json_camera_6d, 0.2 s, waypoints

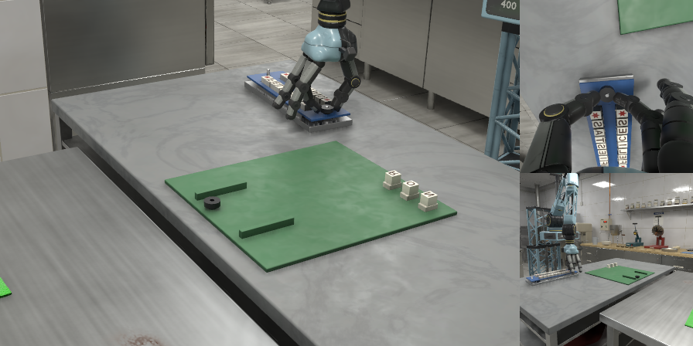R 147 -155 1871, -3 91 42, -95 11 -30, 21, tips 0 -23 175, 30 94 177, 0 22 177, -30 103 173. Camera 702, 2 -91 -42
{"arm": {"position": [0.147, -0.155, 1.871], "rotation": [0.321, 0.408, -0.855, -0.947, 0.112, -0.302], "gripper": 0.021, "thumb": [0.000, -0.023, 0.175], "index": [0.030, 0.094, 0.177], "middle": [0.000, 0.022, 0.177], "ring": [-0.030, 0.103, 0.173]}}

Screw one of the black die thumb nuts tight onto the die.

{"arm": {"position": [0.148, -0.153, 1.867], "rotation": [0.316, 0.406, -0.857, -0.948, 0.109, -0.298], "gripper": 0.006, "thumb": [0.000, -0.013, 0.172], "index": [0.030, 0.094, 0.177], "middle": [0.000, 0.006, 0.172], "ring": [-0.030, 0.105, 0.172]}}
